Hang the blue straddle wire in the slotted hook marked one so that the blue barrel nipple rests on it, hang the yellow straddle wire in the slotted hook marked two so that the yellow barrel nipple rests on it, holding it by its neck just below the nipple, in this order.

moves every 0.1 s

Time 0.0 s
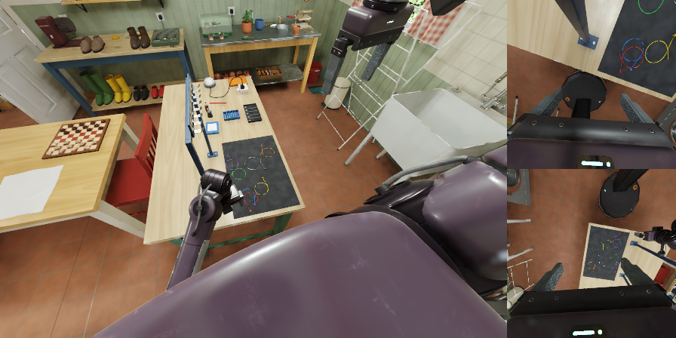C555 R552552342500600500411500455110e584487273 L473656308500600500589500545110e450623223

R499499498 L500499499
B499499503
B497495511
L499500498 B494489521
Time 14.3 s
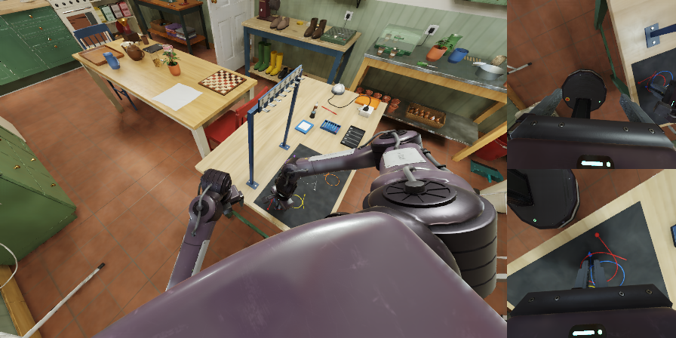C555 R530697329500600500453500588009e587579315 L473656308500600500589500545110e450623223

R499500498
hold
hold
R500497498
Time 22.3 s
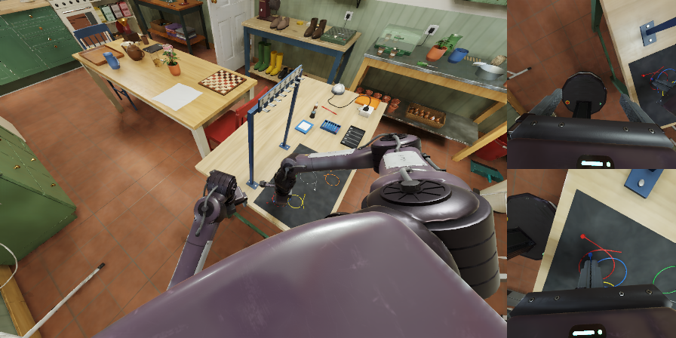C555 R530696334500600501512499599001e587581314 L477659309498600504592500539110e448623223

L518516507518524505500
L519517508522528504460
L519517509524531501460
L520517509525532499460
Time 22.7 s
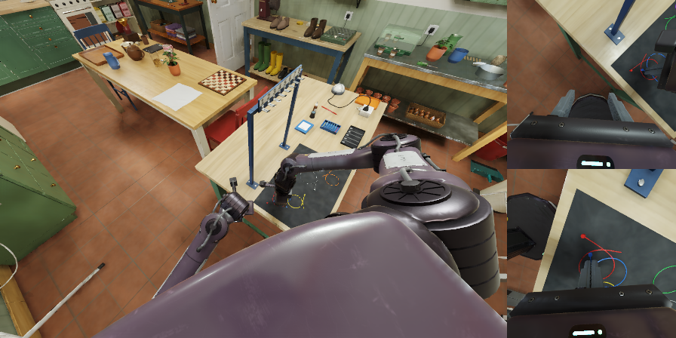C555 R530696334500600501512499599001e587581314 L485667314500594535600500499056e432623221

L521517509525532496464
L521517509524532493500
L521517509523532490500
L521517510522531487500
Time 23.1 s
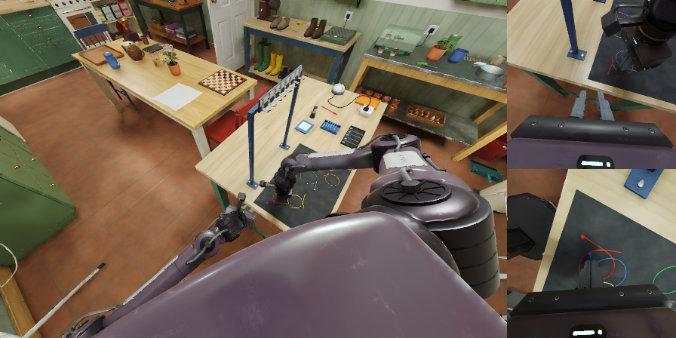C555 R530696334500600501512499599001e587581314 L495675318532574559588500452020e415617222

L524519513522528484500
L527522515519524483500
L528523519512514489500
L529523521506504495500
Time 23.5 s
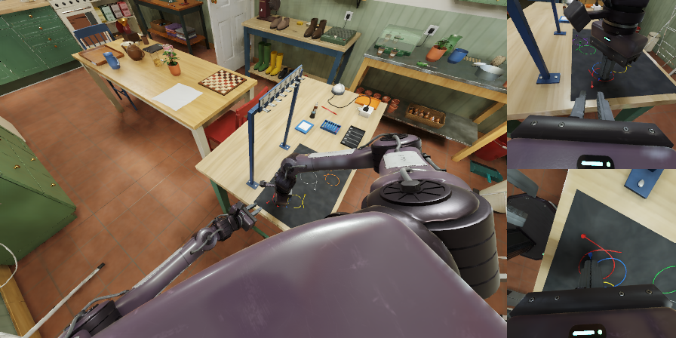C555 R530696334500600501512499599001e587581314 L507685325565549558567500426020e420617230

L525518518
L517513512
L511509509500500500500
L509507508
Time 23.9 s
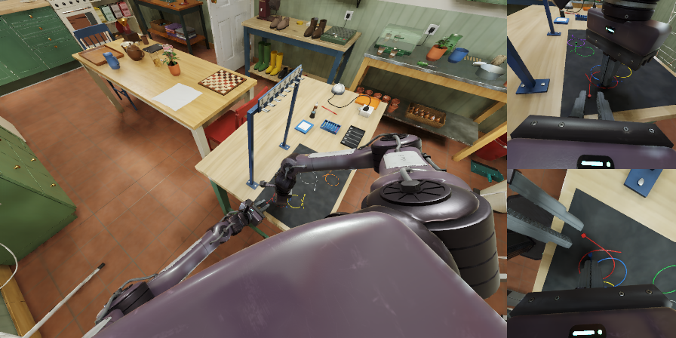C555 R530696334500600501512499599001e587581314 L515692331566547559567500425020e432618238

L507506506
L506504504
hold
hold
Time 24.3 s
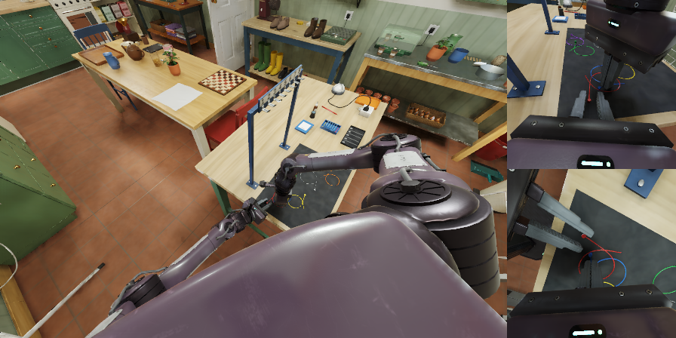C555 R530696334500600501512499599001e587581313 L517694334566547559567500425020e437617241

L499499499
hold
hold
hold
hold
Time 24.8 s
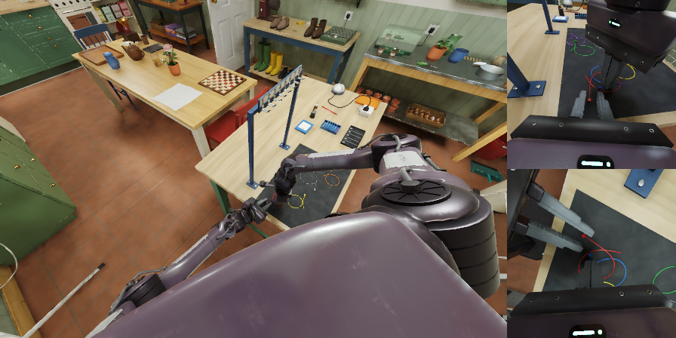C555 R530696334500600501512499599001e587581313 L517694334566547559567500426020e437617241

hold
L500498498
hold
L499499498
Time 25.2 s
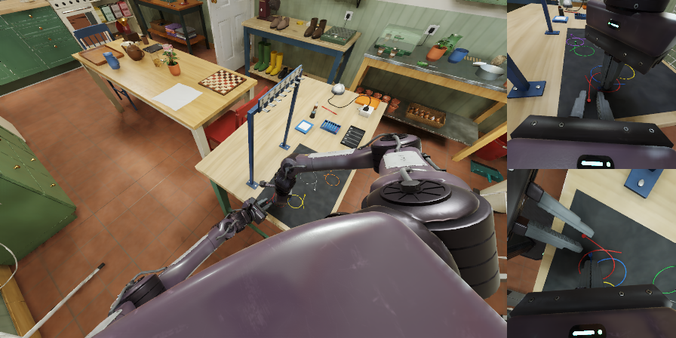C555 R530696334500600501512499599001e587581314 L517694334566547559567500426020e437617241

hold
hold
L499501500
L499502502500500500497
L499501502
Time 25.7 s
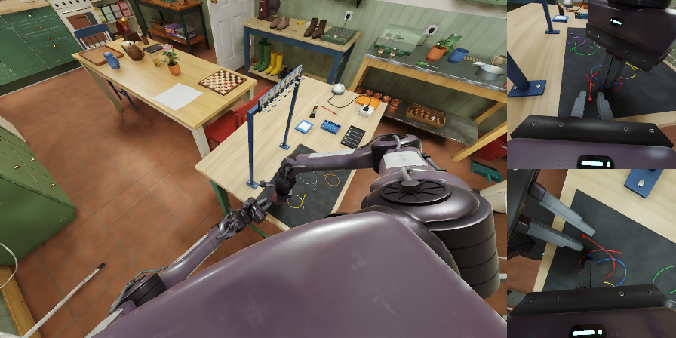C555 R530696334500600501512499599001e587581314 L517695334566547559567500425020e438617241

hold
hold
hold
L499499499500500500497
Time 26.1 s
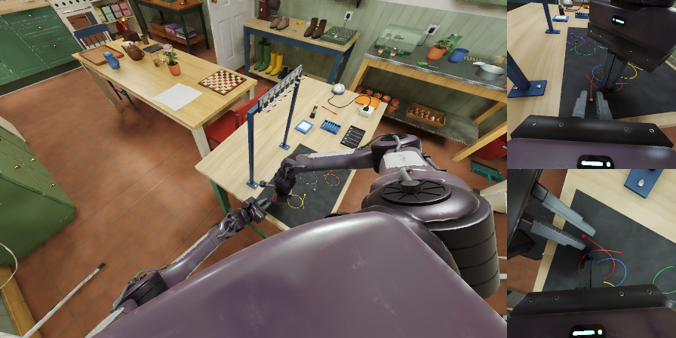C555 R530696334500600501512499599001e587581314 L517695335566547559567500426017e438617242

hold
L500498499500500500497
hold
L500499498500500500497
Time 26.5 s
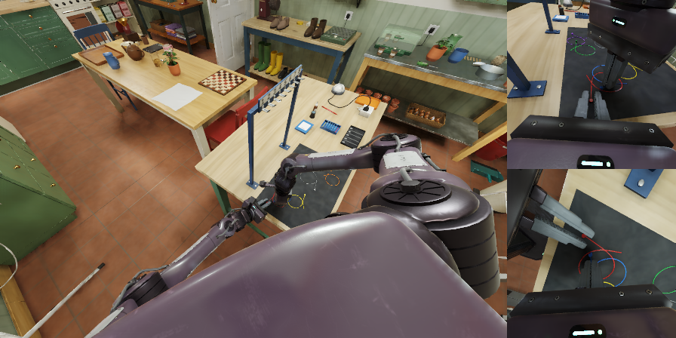C555 R530696334500600501512499599001e587581313 L517695335566547559567500425011e438617242

hold
L499499499500500500497
L499499499
hold
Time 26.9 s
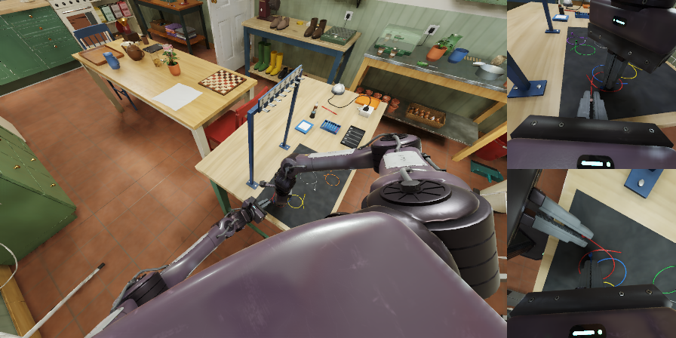C555 R530696334500600501512499599001e587581314 L517695335566547559567500425005e438617242

L500499498501500500507
hold
hold
hold
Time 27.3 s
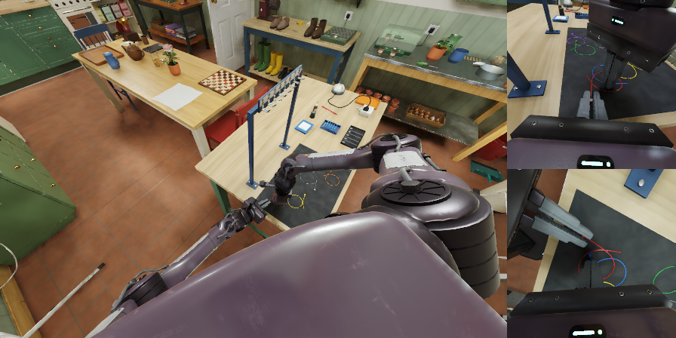C555 R530696334500600501512499599001e587581314 L517695335566547559567500425006e438617241

hold
hold
R500499499500503499500 L500499498500498500500
R500499499499507497500 L500499497500496500500
R500499498499514495500 L500499494500494500500
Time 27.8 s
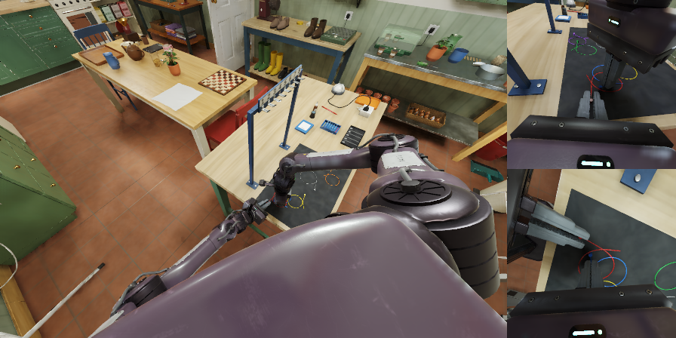C555 R530696334503600500520500598001e586582314 L517695334563547562570500428006e438618240

R501499498499519494500 L501499492500491500500
R501500498498522494500 L502499491500489500500
R500499498498524495500 L503499490500488500500
R501499498498525497500 L503499490501488500500e510505485
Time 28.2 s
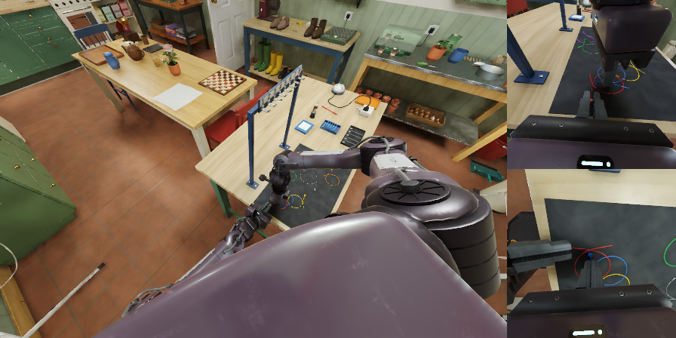C555 R530696333510599494553500585001e582585315 L518695330552547571581500441006e441621232

R500499498499524498500 L503499491501488500500
R500498499500524499500 L503499491500488500500
R500498499500525500500 L503499491500489500500
R500498500500525500500 L503499493501491500500
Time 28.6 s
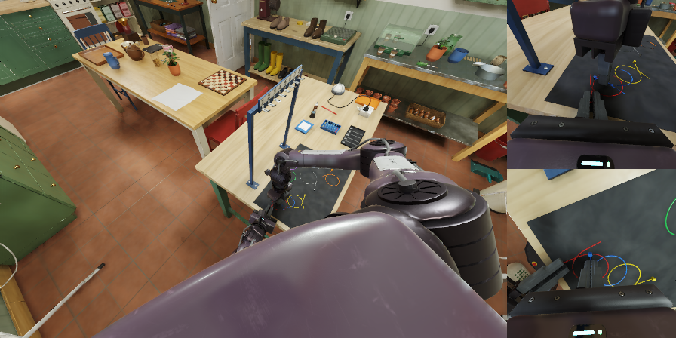C555 R530696333508599490581500559001e582587314 L520695327540547579589500455006e446623226

R500498500500524500500 L502499495501494500500
R499498502501524501500 L501499497500497500500
R499499503501525501500 L499499499
R500499504501525501500
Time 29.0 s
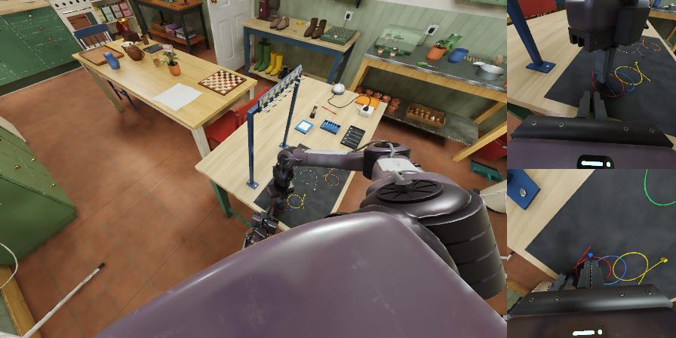C555 R530695335502599489597500525001e583587312 L520695326536547581591500459006e449623224

R502498505502524500500
R503498505501524500500
R504499505501524500500
R505499504501520500500
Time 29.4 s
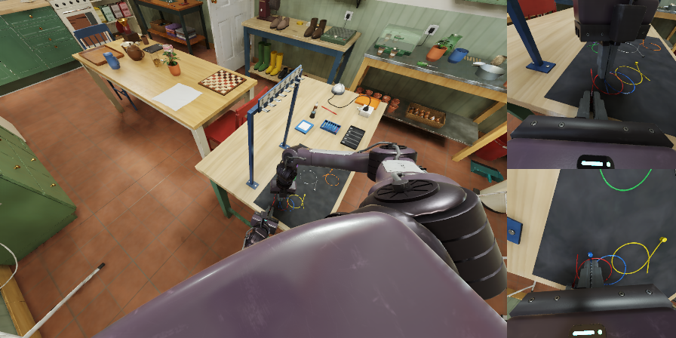C555 R532695338499600490599500488001e586587310 L520695326536547581591500459006e449623224

R504499503500515500500
R502499501500510500500
R501499501500506500500
R501499500500503500500
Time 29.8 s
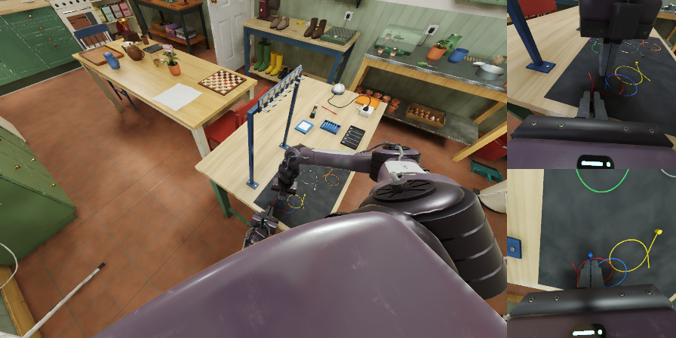C555 R533695339497599490597500474001e587587310 L520695326536547581591500459006e449623224

hold
hold
R498499499501504500500
R497499500501508500500
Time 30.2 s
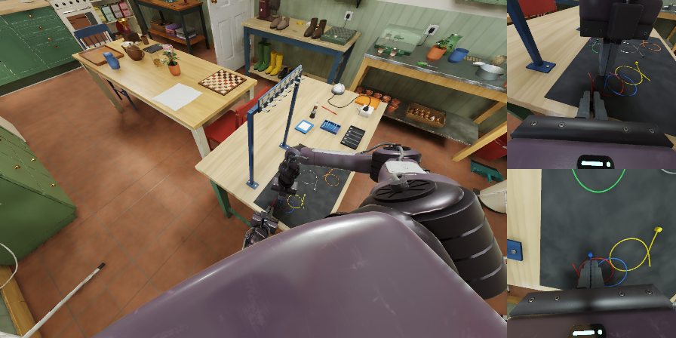C555 R533695339497600491595501470001e587587309 L520695326536547581591500459006e449623224

R494499501501515500500
R491499503502521499500
R489499508502524499500
R488499512502524499500
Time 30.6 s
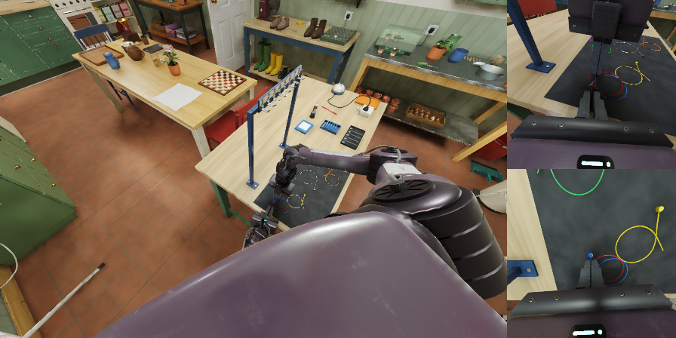C555 R529695342495600495581501441001e586589309 L520695326536547581591500459006e449623224

R492499517502520498500
R497498520502515499500
R501498521502511499500
R504498520501508499500
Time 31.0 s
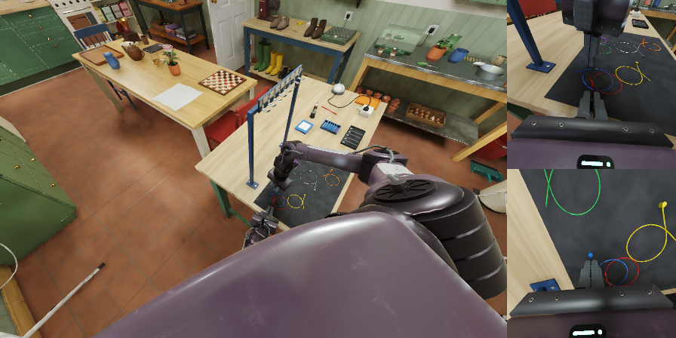C555 R528695351496600498566501425001e582591310 L520695326536547581591500459006e449623224

R506497520501506499500
R507497520502504498500
R508497519502503498500
R509495518501502499500
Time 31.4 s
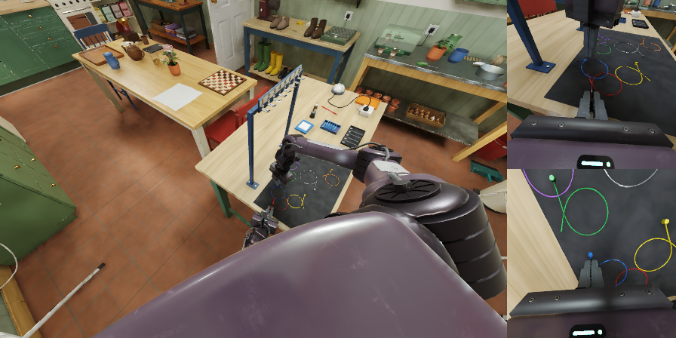C555 R532694360499600500561501421001e579591312 L520695326536547581591500459006e449623224

R510491515501501499500
R509486512501500499500
R508481507501498499500
R505479502500496500500
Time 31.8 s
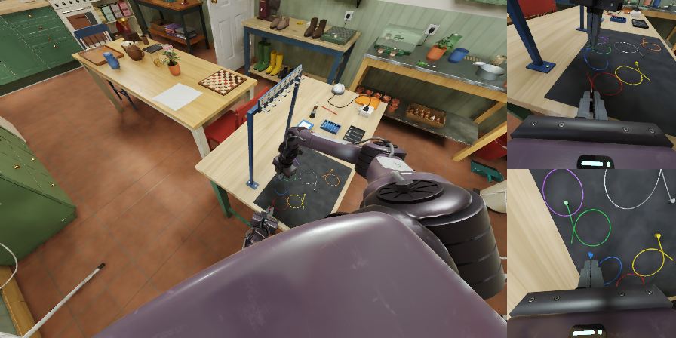C555 R536688365500600501563501422001e580588314 L520695326536547581591500459006e449623224

R503477499500495500500e507488504
R502477498500495500500
R503478498500495499500
R502479498500495500500
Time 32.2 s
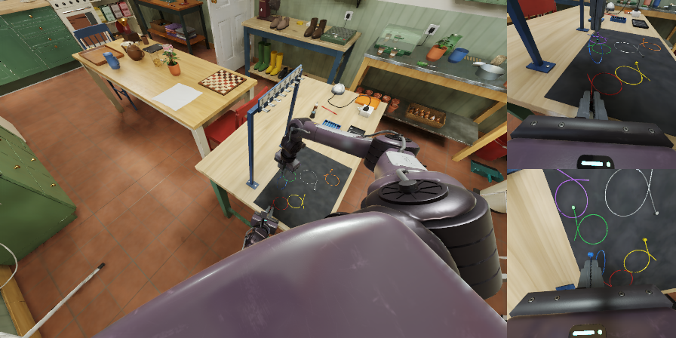C555 R537678365500600501569501427001e584583315 L520695326536547581591500459006e449623224

R501484498500497500500
R502489498500498500500
R500494498
hold
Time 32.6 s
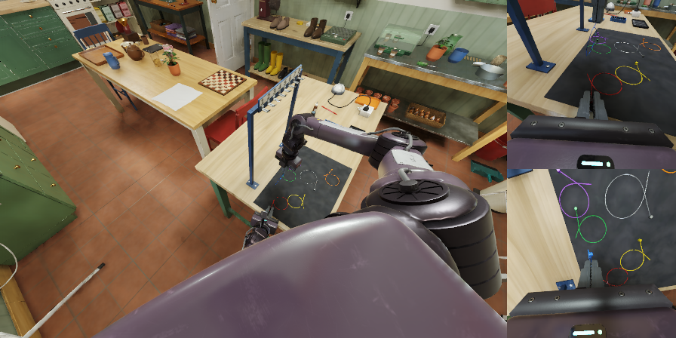C555 R537674365499600501571501429001e586580314 L520695326536547581591500459006e448623224

hold
hold
hold
hold
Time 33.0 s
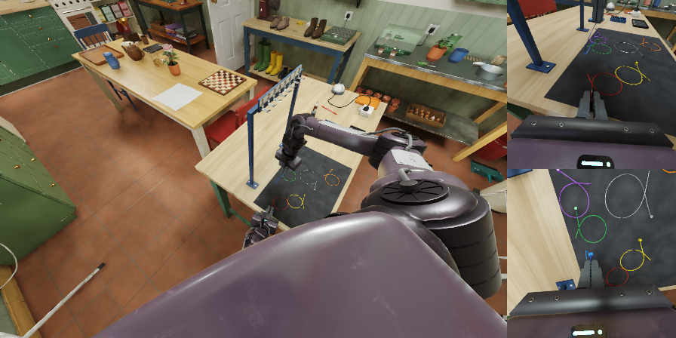C555 R537674365499600500571501429001e586580314 L520695326536547581591500459006e449623224

hold
hold
hold
hold
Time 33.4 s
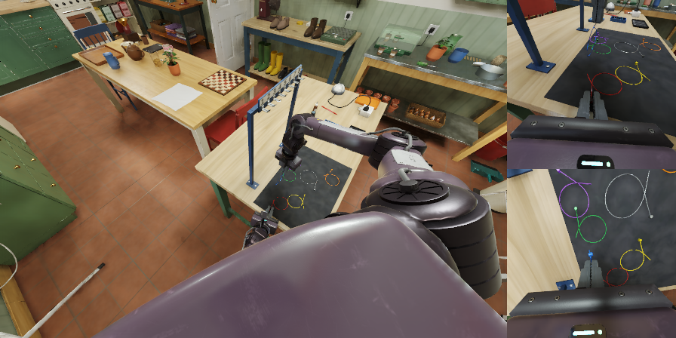C555 R538674365499600500571501429001e586580314 L520695326536547581591500459006e449623224

hold
hold
R501494497 L499499500500498500500
R503488495500499500500 L498499501500495500500
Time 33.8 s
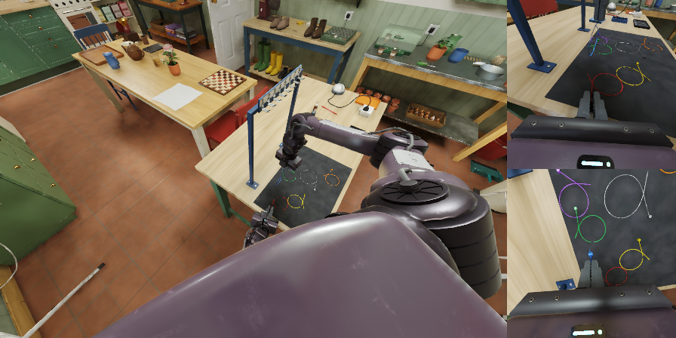C555 R538673364500600500571501429001e587580314 L520695327534547581592500461006e449623224

R506478493500495500500 L498500501500495500500
R508469490500490500500 L498500501500496500500
R508462488500482500500e516473499
R507458487500474499500e515468500 L499499499500499500514
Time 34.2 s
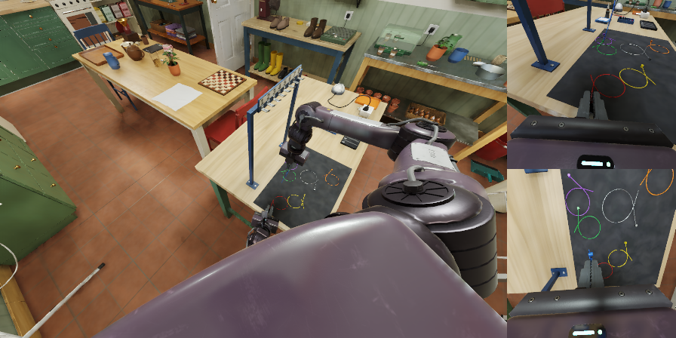C555 R541659360500600501584501446001e593572313 L519695327530547583594500466006e452623224

R506456487500470499500e514469498
R505457486500468500500e513474495
R503457487502467500500e513479492
R502457488505468499500e514478490
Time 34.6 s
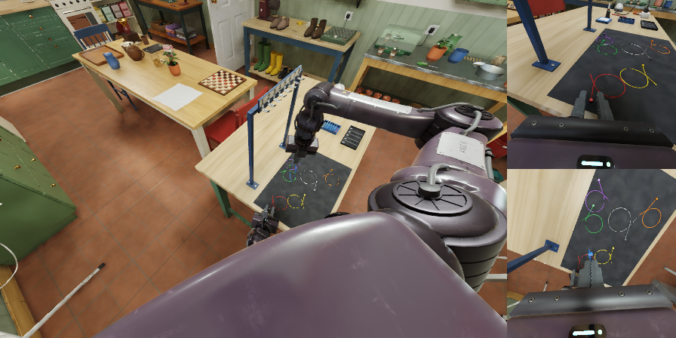C555 R543640355499600504600501492001e600560310 L519695327530547583594500466020e452623224

R501458488511470500500e519476482
R499459489515470502500
R498460490517471504500
R496460491517471506500 L499498498500499500500
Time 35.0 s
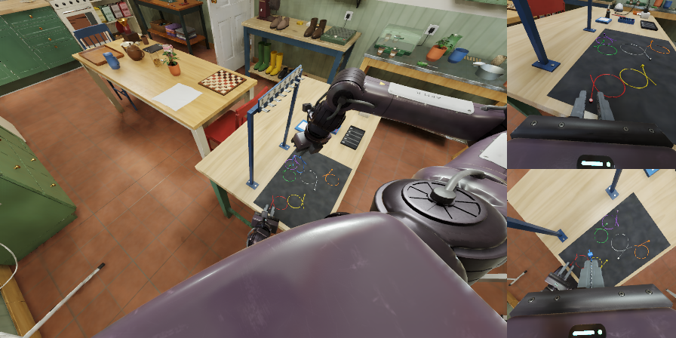C555 R543622351490596525593500538001e610549298 L519695327530547583594500466020e452623224

R494460493516471508500 L497495496500498500500
R492460495516471511500 L494491492500497500500
R488458497515473513500 L490485486
R484457499515477515500 L487479481
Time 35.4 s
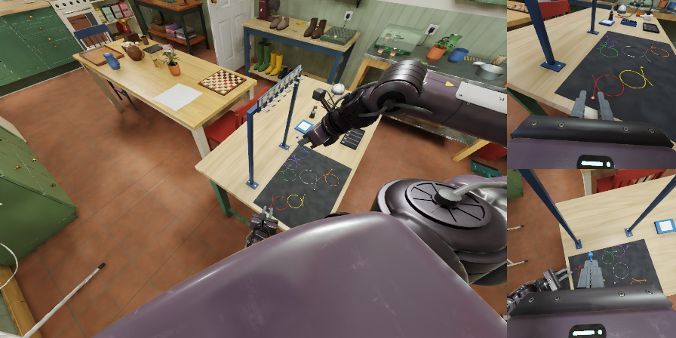C555 R538604350462584537569500572001e618540275 L515690323527547584595500469020e448624219

R476456504515485517500 L483476480
R471458510514492518500 L482476481
R469467515510497514500 L484479485
R469477517506499509500 L487483489e481498490
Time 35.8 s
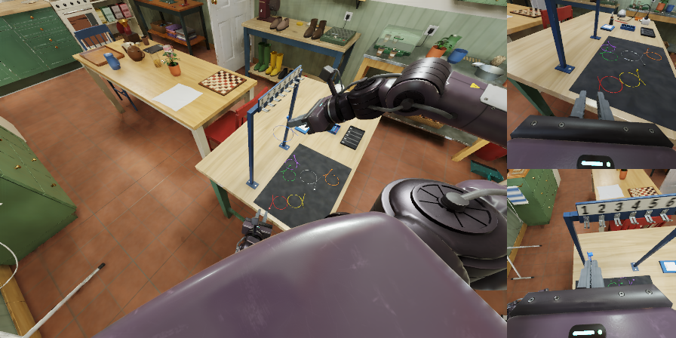C555 R526588355441566546561499580001e619540268 L508680317527547584595500469020e437624211

R474486516 L491488493
R481492513 L494492495
R487496506
R492497502 L499498497501500500500
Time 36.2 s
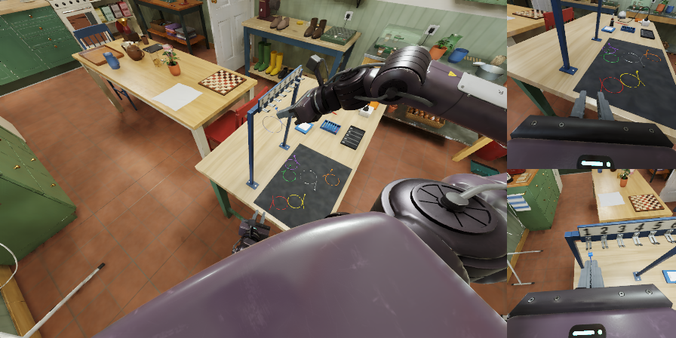C555 R519585360439564546560500580001e618543277 L506677314527547584595500469020e433624207

hold
R499499499
hold
hold
